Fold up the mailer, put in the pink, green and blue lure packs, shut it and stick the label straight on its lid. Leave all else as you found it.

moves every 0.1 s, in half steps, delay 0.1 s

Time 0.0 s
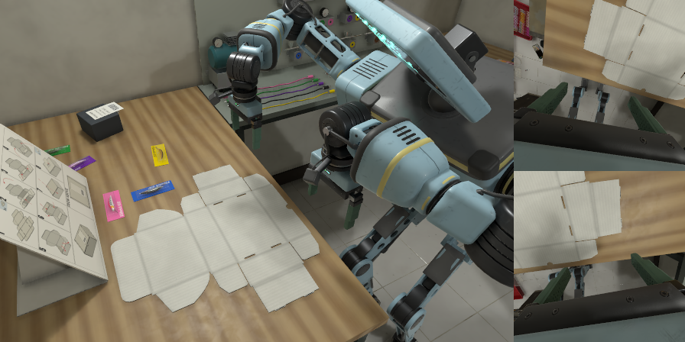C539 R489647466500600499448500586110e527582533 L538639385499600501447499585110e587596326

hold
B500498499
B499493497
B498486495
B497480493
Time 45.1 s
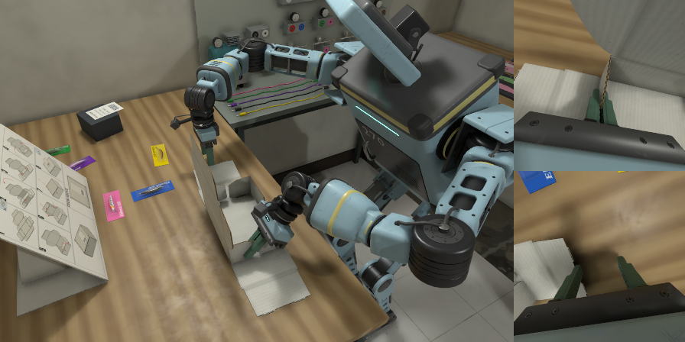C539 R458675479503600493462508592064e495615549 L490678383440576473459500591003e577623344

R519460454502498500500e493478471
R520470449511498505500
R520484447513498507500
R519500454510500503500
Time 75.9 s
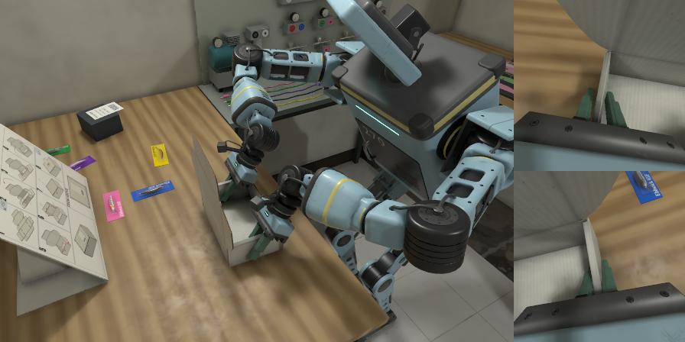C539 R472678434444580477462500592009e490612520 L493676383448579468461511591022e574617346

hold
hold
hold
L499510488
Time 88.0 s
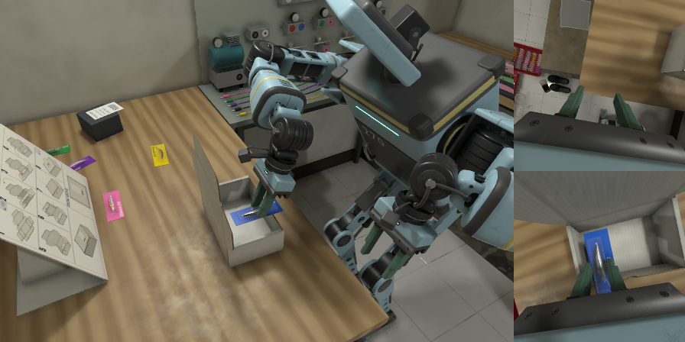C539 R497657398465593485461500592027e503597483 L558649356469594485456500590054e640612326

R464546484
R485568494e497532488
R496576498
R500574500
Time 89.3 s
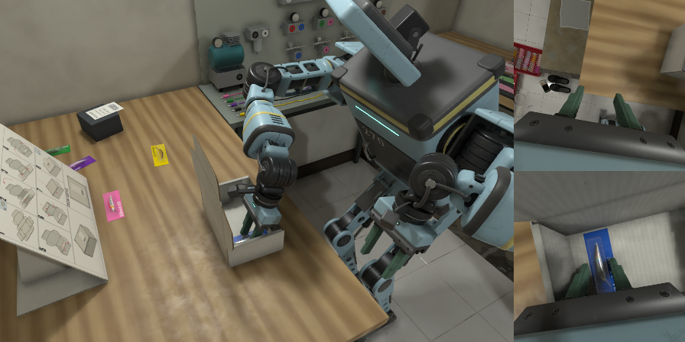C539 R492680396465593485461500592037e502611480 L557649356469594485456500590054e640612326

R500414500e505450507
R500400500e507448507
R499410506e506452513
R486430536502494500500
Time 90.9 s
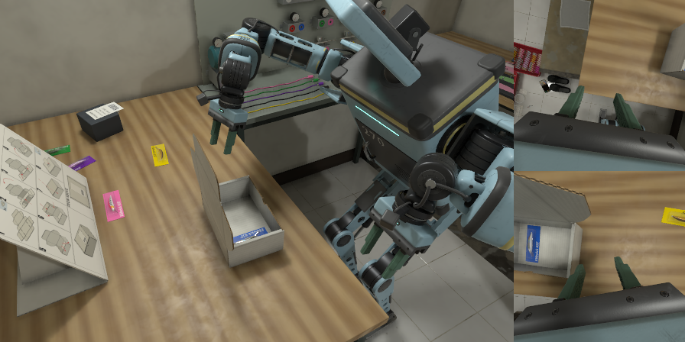C539 R470648458475594478431498572054e497599546 L557649356469594485456500590054e640612326

R460490609504484498500e534520581
R460490609504482498500e537520576
R460488609502482498500e538518568
R460488609502482498500
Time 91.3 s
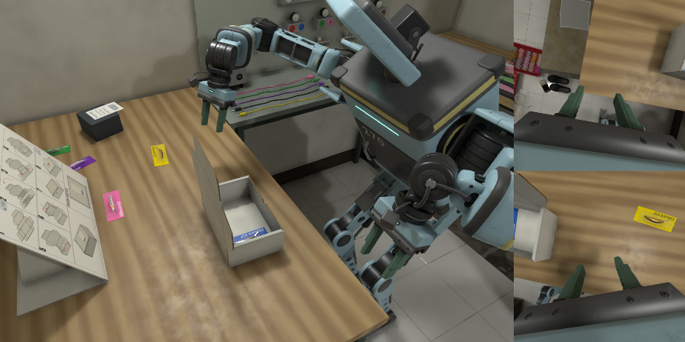C539 R462646482480595477422498562054e504604565 L557649355469594485456500590054e640612326

R464490603504484500500
R477496563502490500500
R490498521502496500500
hold
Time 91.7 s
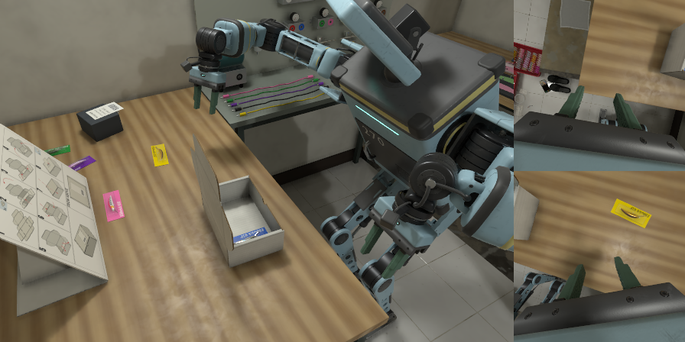C539 R454644503484596476415499553054e511608575 L557649356469594485456500590054e640612326

hold
hold
B500497504
B501493511
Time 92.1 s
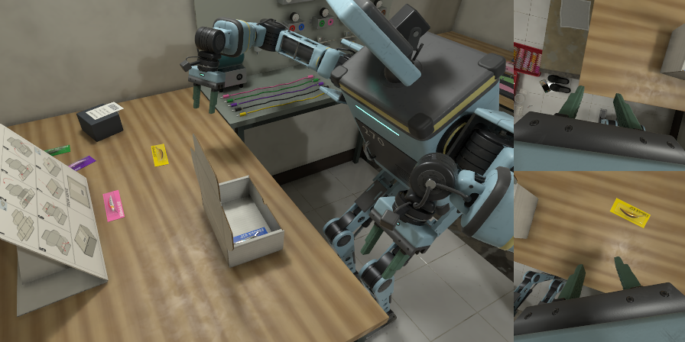C539 R454644502484596477415499553054e510608575 L558649356469594485456500590054e640612326

B503488519
B504483526
B504478533
B505475539
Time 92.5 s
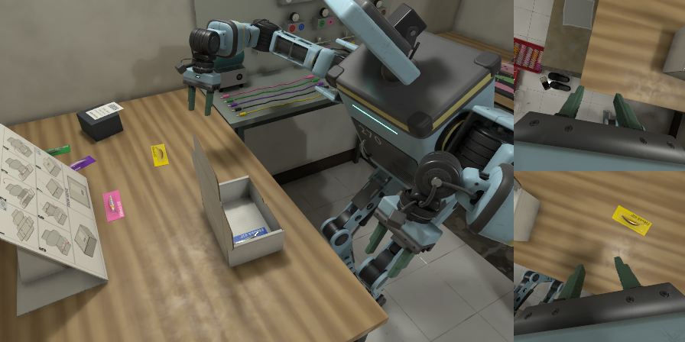C539 R449644496485596476412498548054e498608572 L561650356470594483450500587054e647612334

B506472544
B507468548
B507466552
B508465555
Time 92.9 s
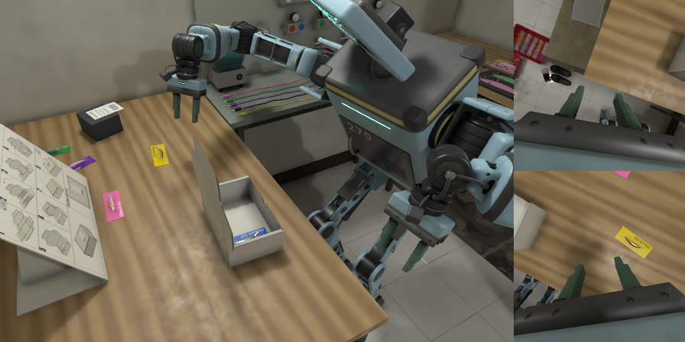C539 R441644485488596474407498537054e482608567 L569649359472594480441500580054e655612346

B508464557
B508463557
B508464556
B508465554
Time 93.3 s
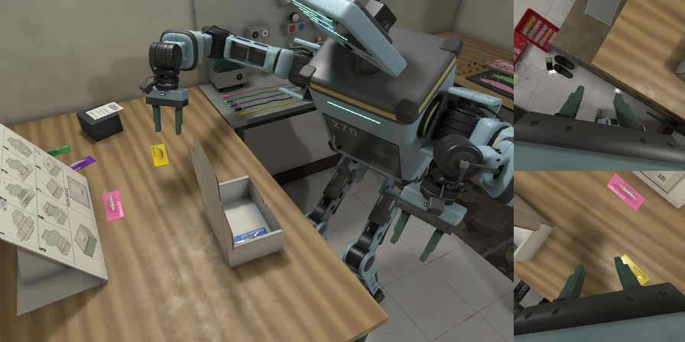C539 R430644465493596472402499519054e452608551 L579649366477594475426500568054e668612372

B508467551
B507469547
B506473543
B505477537
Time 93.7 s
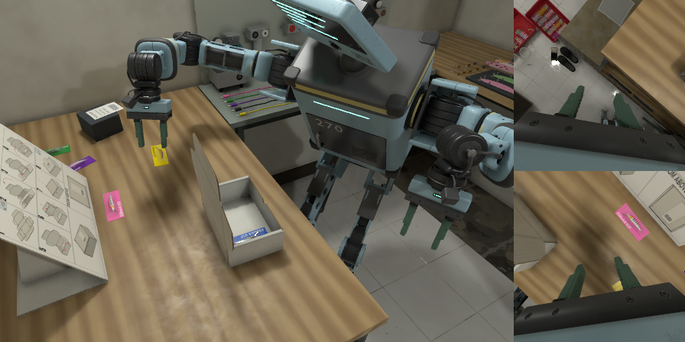C539 R424644449497596472400499505054e438608540 L586649371480594472418500557054e672612386

B504480531
B503484524
B502490516
B501495508
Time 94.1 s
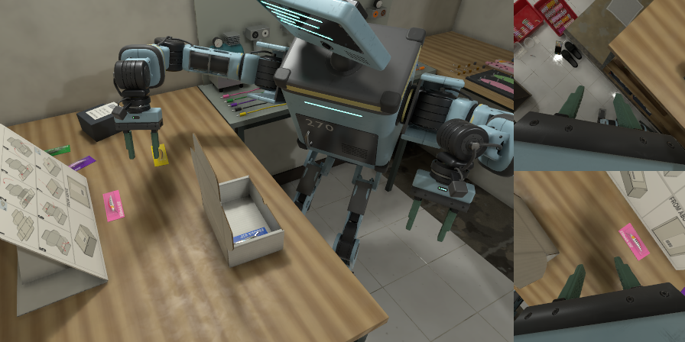C539 R421644437500596472400499495054e425608527 L590649376483594470412500548054e675612400

hold
hold
hold
hold
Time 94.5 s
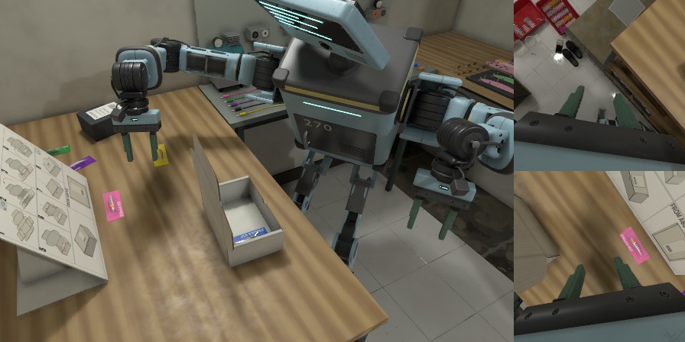C539 R422644436500596472400498494054e425608527 L591649376484594470412500547054e675612401

R461532494502486500500
R420564487504472500500
R404580485504468500500
R404578485502468500500
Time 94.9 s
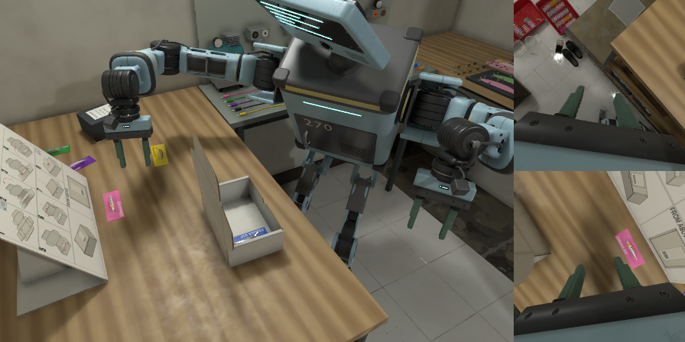C539 R411653434504596474402499481054e424611522 L591649376484594470412500547054e675612401

R408574487502468502500
R414568486504468502500
R443546491502480502500
hold
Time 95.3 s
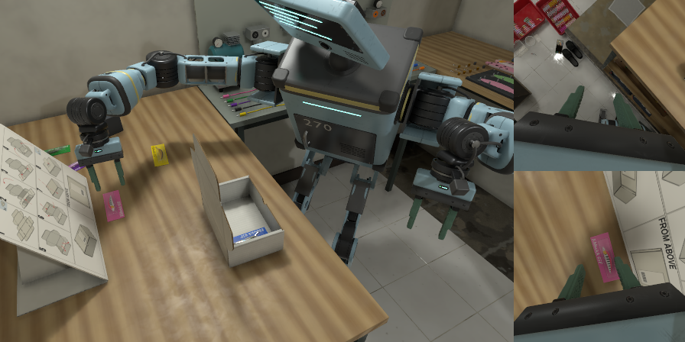C539 R392668431511597478409501459054e424616510 L591649376484594470412500547054e675612401

hold
R500498502
R500504500
R502526498e500498500
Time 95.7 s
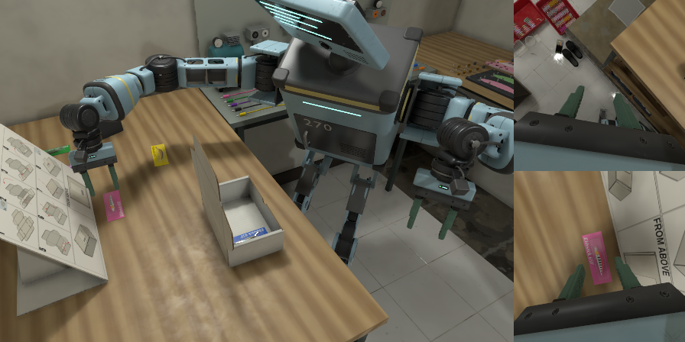C539 R391669431510597478409500458054e424616510 L591649376484594470412500547054e675612401

R504548498e500508498
R504552498
R502548500
R500530500
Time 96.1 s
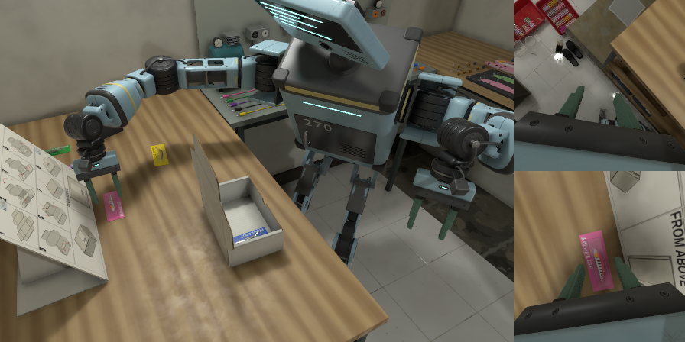C539 R392677431510597478409500458054e424618510 L591649376484594470412500547054e675612401

R500514500500500500470
hold
hold
hold
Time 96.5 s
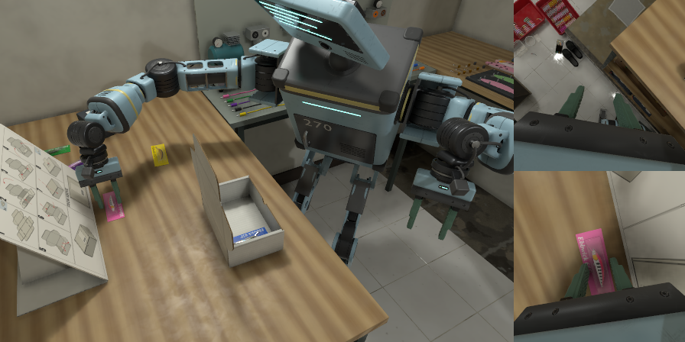C539 R392681431510597478409500458028e424619510 L591649376484594470412500547054e675612401

hold
hold
R500494500
R500462500
R500422500
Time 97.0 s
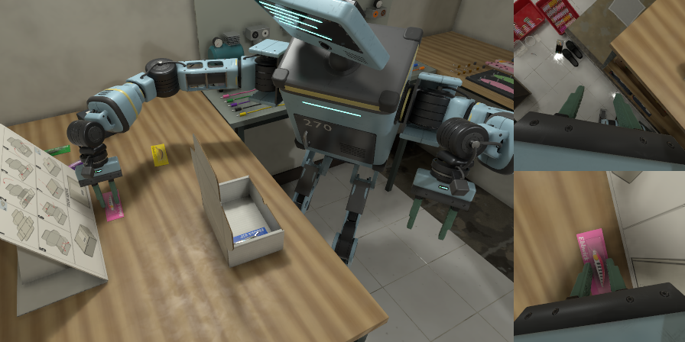C539 R392678430510597478409500458027e424618510 L591649376484594470412500547054e675612401

R500396500500510500500
R500384500500522500500e505452505
R502380502502528500500
R508380503502532500500
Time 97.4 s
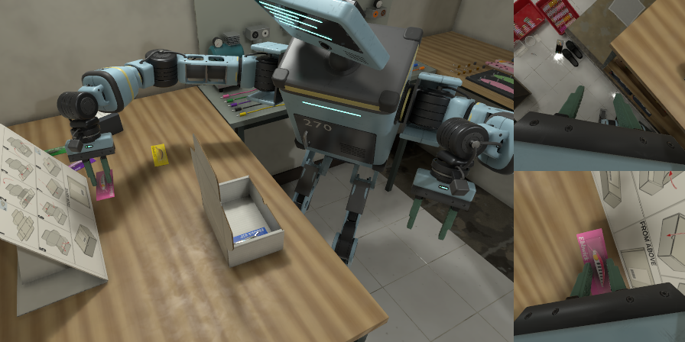C539 R392657431507597477405500468027e425612511 L591649376484594470412500547054e675612401

R530392515500536500500
R558408529500538498500
R580440547500536498500e500484568
R595472553502534498500e501500574
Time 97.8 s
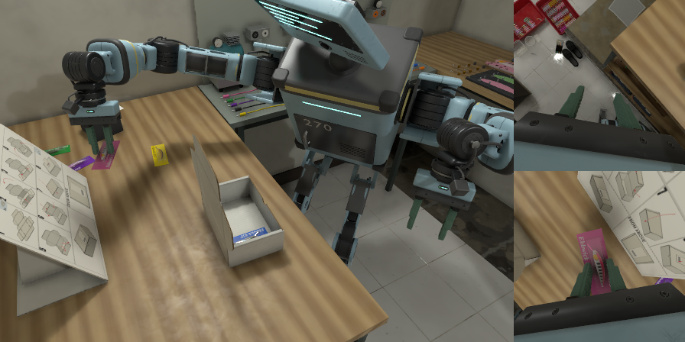C539 R403634437500597476400499498027e425603521 L591649376484594470412500548054e675612401

R605494556502532498500e503510574
R610500560502530498500e501524564
R610502562502530498500
R610502562502530498500
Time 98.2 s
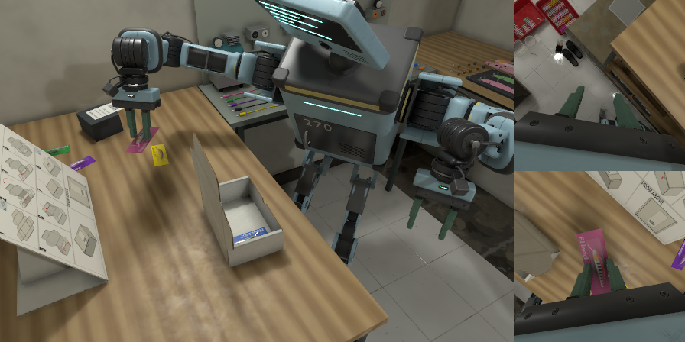C539 R425632449494597476402499522027e426607535 L591649376484594470412500547054e675612401

R610502560502530498500
R610502560502530498500
R613506553502532498500
R616510541502534498500
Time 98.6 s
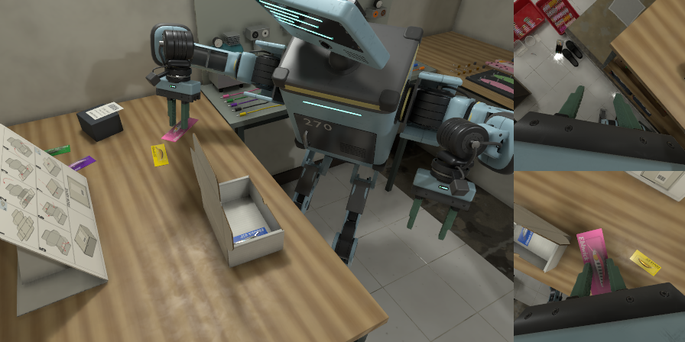C539 R449633462488597478410499544027e427608540 L591649376484594470412500547054e675612401

R609520505502536498500
R600532462502538498500
R582540426502536496500
R564544406500534498500e514460361
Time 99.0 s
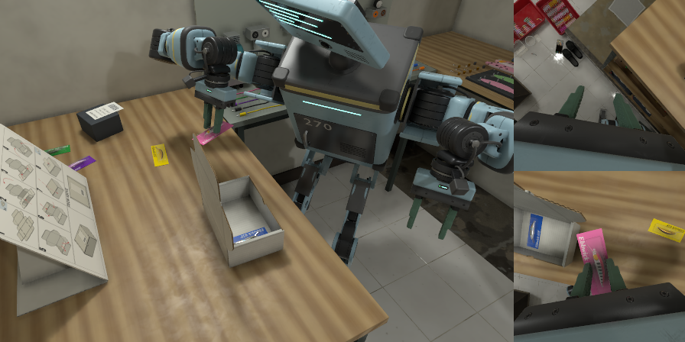C539 R468637458483597482424499565027e426602528 L591649376484594470412500547054e675612401

R555544399500532498500e526470362
R552544395500532498500e535482365
R550544393500530498500e543490372
R550544393498530500500
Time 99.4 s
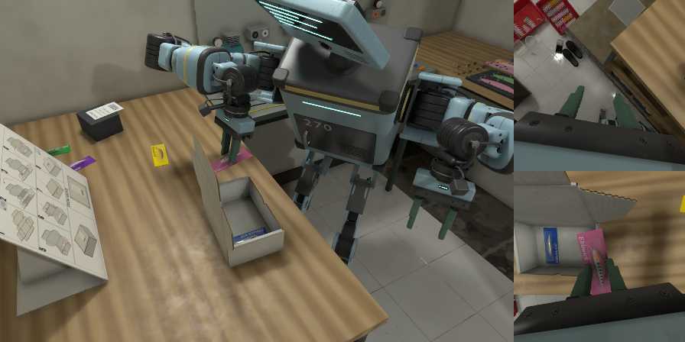C539 R480647436480597487442499581027e431595498 L591649376484594470412500547054e675612401

R550544393498530500500
R548544396500530500500
R534532428500520500500
R515514470
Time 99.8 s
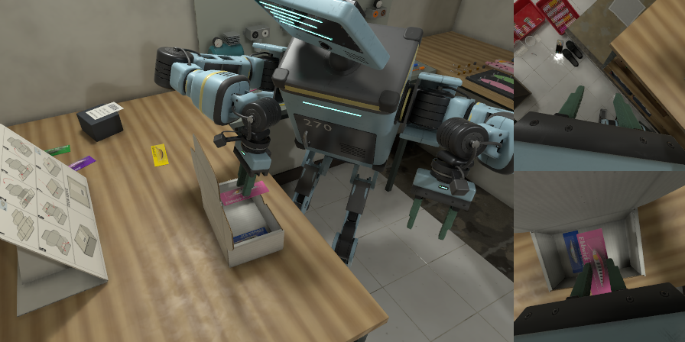C539 R491656414477597492461499592027e445597470 L591650376484594470412500547054e675612401

R502502496498502498500
hold
R498502498
R487508491
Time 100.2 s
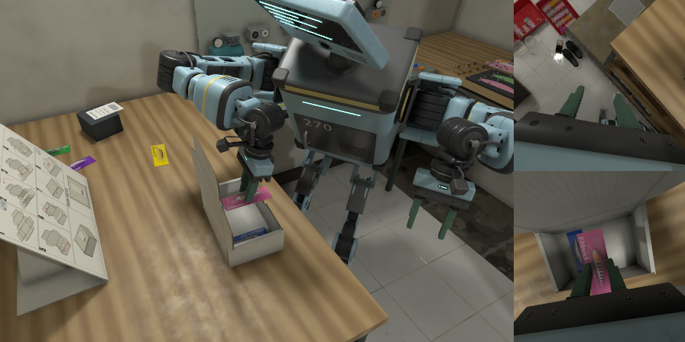C539 R491656413478597491462500593027e445597469 L591649376484594470412500547054e675612401

R472518487500498500500
R473540489
R485562494e494528497
R496576498e497530492
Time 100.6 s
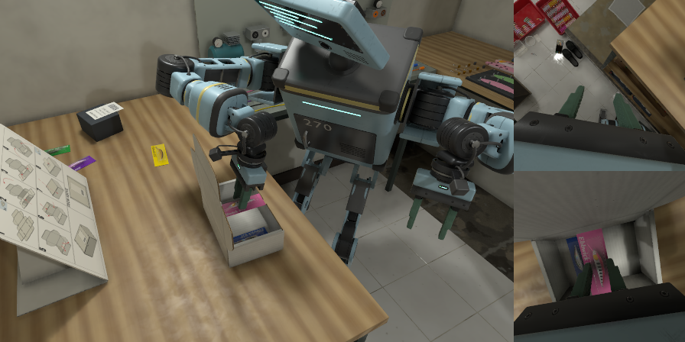C539 R486665411478597491462500592027e444602470 L591649376484594470412500547054e675612401

R500576500
R500562500
R500544500
R500526500
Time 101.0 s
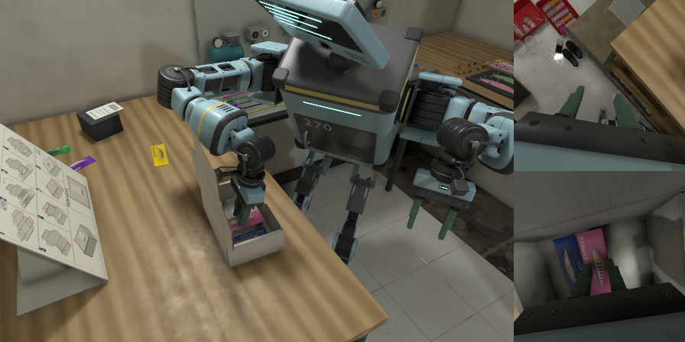C539 R486678411478597491461500592027e443608468 L591649376484594470412500547054e675612401

R500514500500500500510
hold
hold
hold
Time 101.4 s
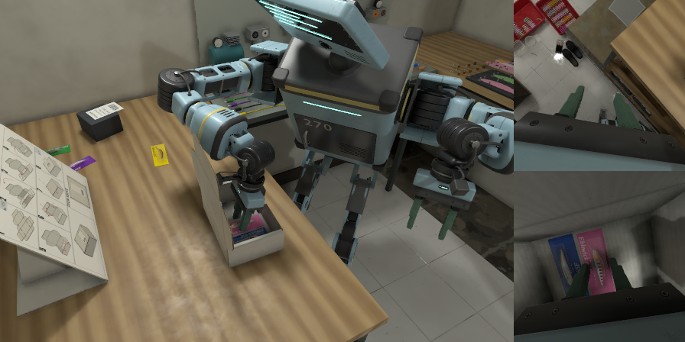C539 R486680411478597491461500592037e443610468 L591649376484594470412500547054e675612401

R500498500
R500464500
R500418500e501452512
R500398498
R500404502
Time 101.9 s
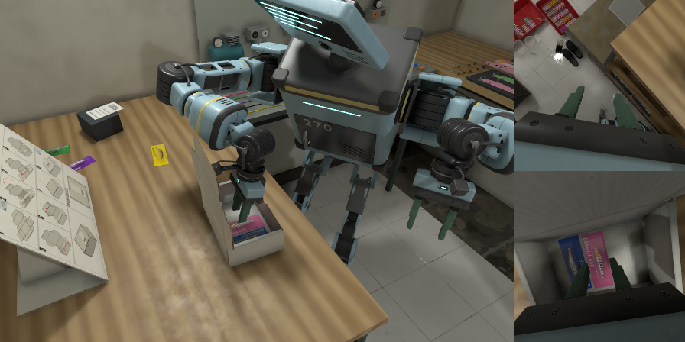C539 R486669411478597491461500592037e443605469 L591650376484594470412500547054e675612401

R489416527500502502500
R477424559498502504525
R470436586499502506500
R465444601499502508500e464468585
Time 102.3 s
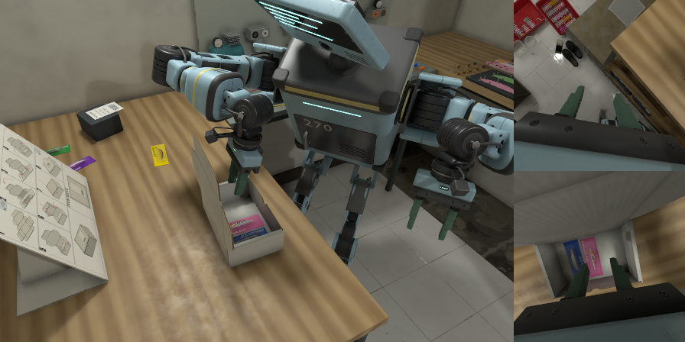C539 R483651419476596490462500593046e441596476 L591649376484594470412500548054e675612401

R462450605499504508500e465472593
R462452605499504506500e467482598
R454456602499504506500e470494604
R443464599499504508500
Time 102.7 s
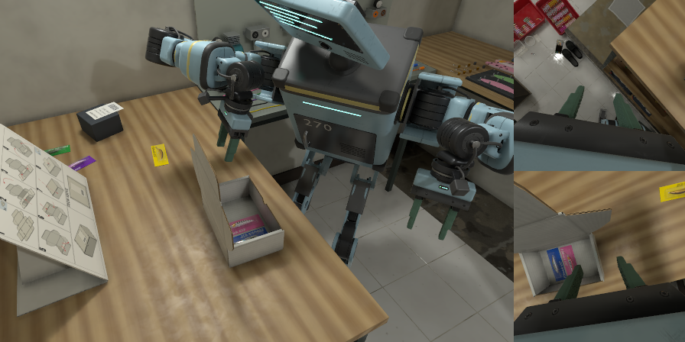C539 R473639444470595489465500594062e432590502 L591650376484594470412500548054e675612401

R424478587499504510500
R406494571499504508500
R393510553499504508500
R388522539499504508500
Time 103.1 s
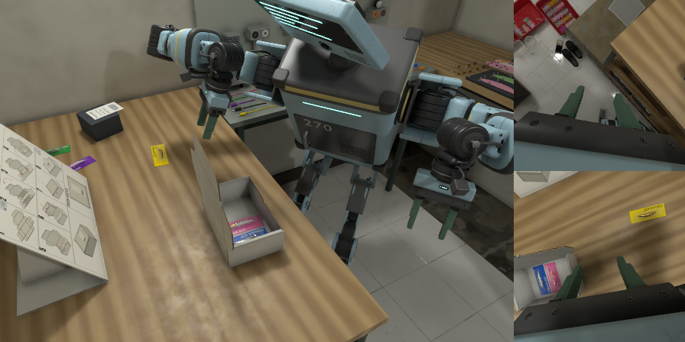C539 R457636459464593488467500594062e427596521 L591649376483594470412500548054e675612401

R385526532497504508500
R383528530497504508500
R383528530499504510500
R383528530499502510500
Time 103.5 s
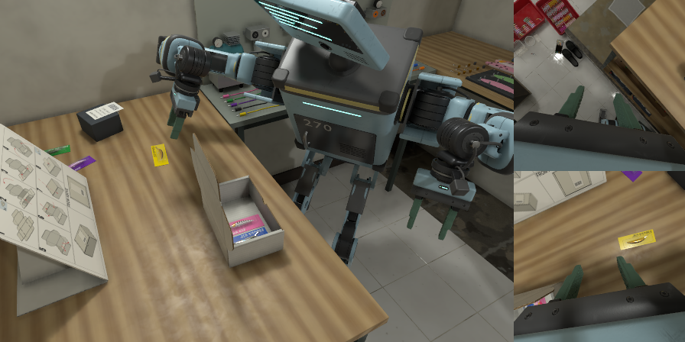C539 R432641467459590488470499595062e427611541 L591649376484594470412500548054e675612401

R383528530497502508500
R381528530497504508500
R381528530497504510500
R380528528497504510500
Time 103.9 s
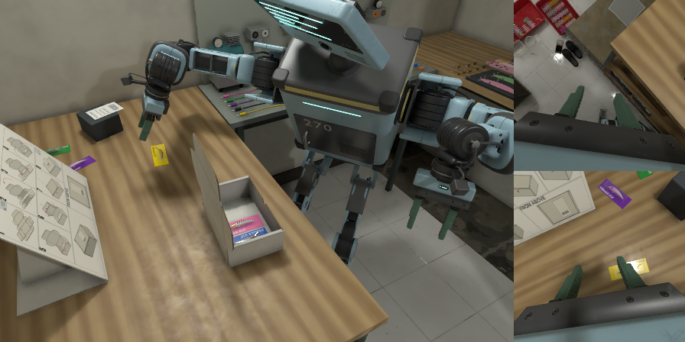C539 R407647473454588487472499596062e431619554 L591649376484594470412500548054e675612401

R380528528497504508500
R381528530499502508500
R381528530499502510500
R381528530497504510500
